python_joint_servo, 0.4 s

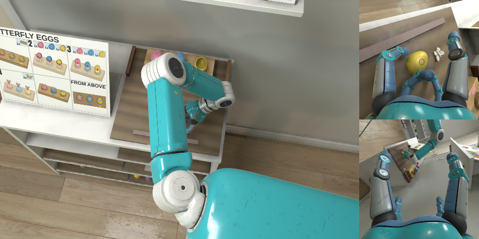R joints 46 48 -3 101 124 -84 27, 426 -189 382, -9 95 -29, 90 20 38, 126, tips 0 -73 123, 72 0 123, 0 72 123, -72 0 123. L joints 91 43 -122 98 97 -87 4, 364 352 32, -34 63 -70, -31 63 71, 44, tips 0 75 123, 35 0 123, 0 17 79, -35 0 123. Torso joints 441. Base. Camera -126 234 1221, 39 9 -92, 26 -97 1
right.servo_j([0.807, 0.846, -0.053, 1.767, 2.166, -1.472, 0.476])
right.gripper.move(0.126)
right.move_thumb(0.000, -0.073, 0.123)
right.move_index(0.072, 0.000, 0.123)
right.move_middle(0.000, 0.072, 0.123)
right.move_ring(-0.072, 0.000, 0.123)
left.servo_j([1.591, 0.758, -2.123, 1.707, 1.695, -1.525, 0.062])
left.gripper.move(0.044)
left.move_thumb(0.000, 0.075, 0.123)
left.move_index(0.035, 0.000, 0.123)
left.move_middle(0.000, 0.017, 0.079)
left.move_ring(-0.035, 0.000, 0.123)
torso.move(0.441)
base.move(0.000, 0.000, 0.000)

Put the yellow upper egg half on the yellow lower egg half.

left.servo_j([1.572, 0.747, -2.122, 1.688, 1.686, -1.516, 0.061])
left.gripper.move(0.045)
left.move_index(0.031, 0.000, 0.123)
